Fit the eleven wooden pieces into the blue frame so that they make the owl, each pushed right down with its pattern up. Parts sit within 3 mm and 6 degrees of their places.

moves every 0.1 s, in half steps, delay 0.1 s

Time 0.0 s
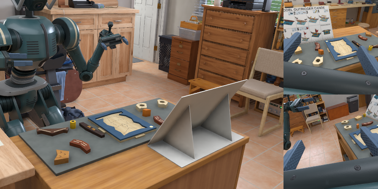C520 R387589569586506550550501413110e270559557 L471586657536507407409524467110e420648724

hold
R500494500 L500494500
R500480500e500482500 L500480500e502482501
R500464500e500464500 L500464500e500464500
R500454500e500456500 L500454500e502454501
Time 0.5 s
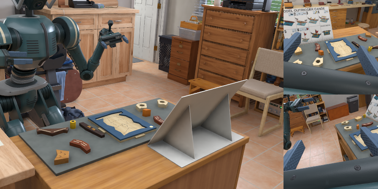C520 R387584569586506550550501414110e270556558 L471581657536507407409524467110e421644724

R500454500e499456502 L500454500e506456501
R500456500e499458502 L500456500e504458500
R500466500e501462498 L500466500e490464497
R500484500e503476495 L500484500e486478497
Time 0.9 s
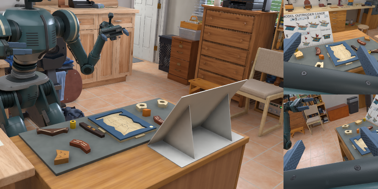C520 R387575569586507550550501413110e270546558 L471572657536507407409524467110e421634724

L500498500
hold
hold
hold
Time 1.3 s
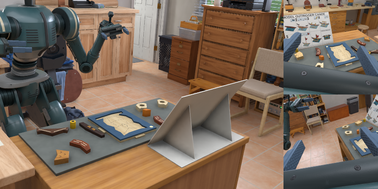C520 R387575569586506550550501414110e270545557 L471572657536507407409524467110e419634724

hold
B504503497
B511509491
B519516484
B526521478
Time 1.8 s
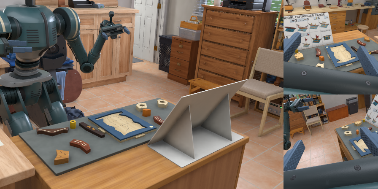C520 R389574569587506549549501413110e273545560 L475571655534507406408524468110e427634723

B532526474
B537530470
B541532467
B542533465
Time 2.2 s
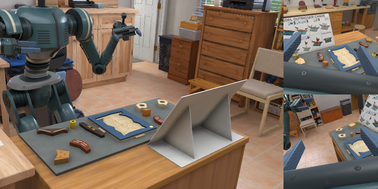C520 R401574567591506541541501409110e285545569 L494572646526507404406524476110e453634717

B541532466
B538530469
B534527472
B528522476
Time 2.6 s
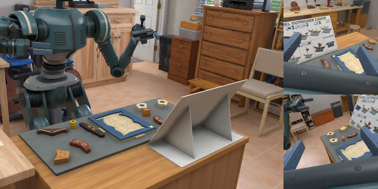C520 R414574564595506532532501405110e299545577 L515572633516507402404524486110e480634708

B521517482
B514512488
hold
hold
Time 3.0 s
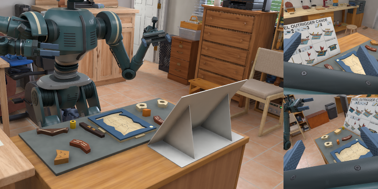C520 R421575562596507527527501404110e305545580 L525572626511507401403524491110e491634704

hold
hold
hold
hold
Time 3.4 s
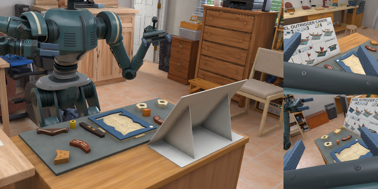C520 R420574562596506527527501404110e304545580 L524572626512507401403524490110e490634704

hold
R498512495498500508460 L502508501504506500472
R499524488496500516460 L504518500510512503500
R500536482492500523460 L507526499516520504500
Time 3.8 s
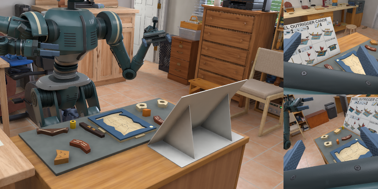C520 R420576561596511527527501404100e305544579 L524573627509509401403524494103e492633705

R498546478491500529463 L507532499521524502500
R497554476491500534500 L507536499524528501500
R498556474490502536500 L506536501524528501500
R498556474490502536500 L506536501523528499500
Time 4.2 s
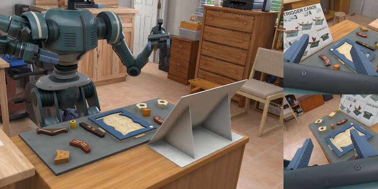C520 R420586557591533526527501404064e309538574 L526580626490525404403521516082e500626709

R496556473490500536500 L506536501524528497500
R496558473490500536500 L507536499524528497500
R496558473490500536500 L507538499522528496500
R496556473490502536500 L506538501522528493500
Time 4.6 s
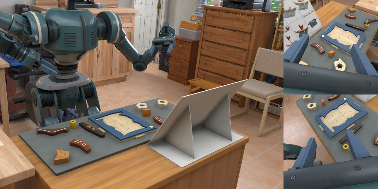C520 R420599551579557522526501403059e318530566 L527588627471542414410518539082e509619711

R496558473490502536500e572444459 L505538503523528492500
R498558474490500536500 L506536501521528491500
R496558473490500536500 L506536501522528489500
R495558475490500536500 L506536501520528488500e535456503
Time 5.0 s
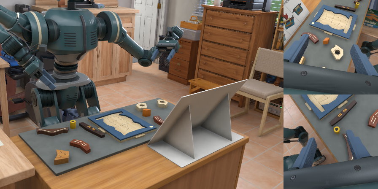C520 R419611545561577516525501403059e335519557 L529596627457557430421515560082e517610711

R495560475490502536500 L506536501518528487500e534446509
R495560475491502534500 L507536504519528485500e532444508
R495560475491500534500e616486468 L507536504517526484500e530450500
R495558475492500532500e601502472 L505534503515524485500e523468490
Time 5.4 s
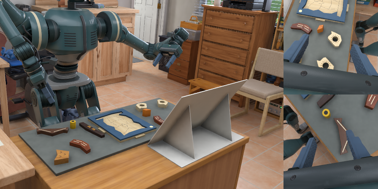C520 R419624539539592510524500403059e361512550 L530604628451571449438512577082e524599712

R496554478493500530500e569520468 L505530503514524487500e518480482
R495552479492502528500e544534464 L506530501512524486500e517482480
R496552478490502527500e537542463 L504534500511526483500e516480482
R497550480492502523500e535542469 L505538503512528481500e515480481
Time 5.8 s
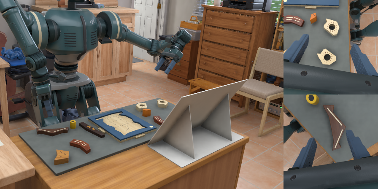C520 R418637535518598505524501403059e373519542 L531611628451580466454510588082e528595708

R497542485496500516500e527536474 L507538504513528480500e515484481
R497526492497500510500e516522483 L507536504511528479500e513488484
R499512497 L505536503508530480500e510488485
L504538505508530480500e508488489
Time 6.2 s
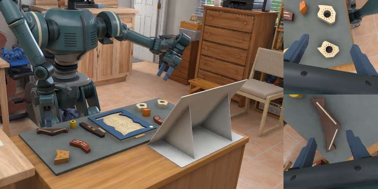C520 R418644532507600502523500403059e377525538 L533620629458589483476507597082e530592704

L506538505507528479500e506490492
L507540504505528478500e502502492
L507540504505528478500
L507540504502528479500
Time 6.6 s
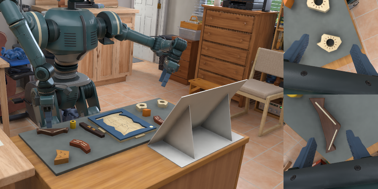C520 R418644532507600502523500403059e377525538 L534628630470595496499504600082e531591702

L507542504500530478500
L507540504500528478500
L507538504501524480500
L505534503501520485500
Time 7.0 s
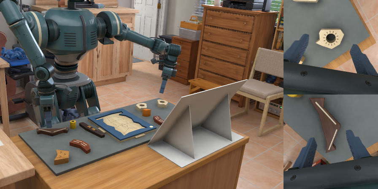C520 R418644532507600502523500403059e377525538 L536637631486599501520501598082e530593703

L504530502498514490500
L502520501498508495500
L502510501499504497500
L500502500
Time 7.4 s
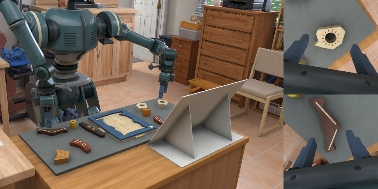C520 R418644532507600502523500403059e377525538 L536643631493600502529500596082e530594704

hold
hold
R498498499
R494496495500502500500
R485490485497504501500
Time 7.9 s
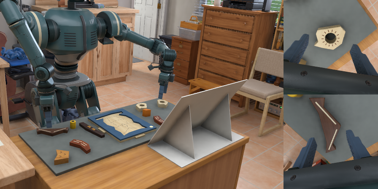C520 R417644532507600502523500403059e376524538 L536643631493600502530500595082e530594704

R476484476495506502500e465494506
R467478469495508502500e447496506
R454474462495512502500e435496508
R446472460495514502500e425498513
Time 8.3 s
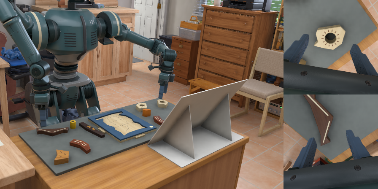C520 R411640526506600498518497402059e366523540 L536643631493600502530500595082e530593704

R440474464494516503500e416506517
R434476470494516503500e407516521
R433482476497516501500e402526523
R436488484500516500500e406538525
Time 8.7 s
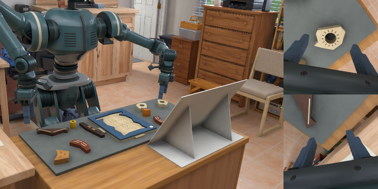C520 R398635519504600494506493400059e345527544 L536643631493600502530500595082e530594704

R445498493502516501500e408552524
R455508504504512500500e414570522
R468516510505508498500e424582521
R484522517507506499500e438594515
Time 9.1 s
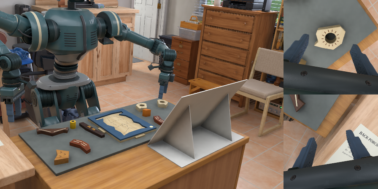C520 R386635518504600496496496400059e326541549 L536643631493600502530500595082e530594704

R504526522508502497500e455602508
R519528524508498497500e469606504
R534526525506492497500e488606496
R548522525506488497500e508602489
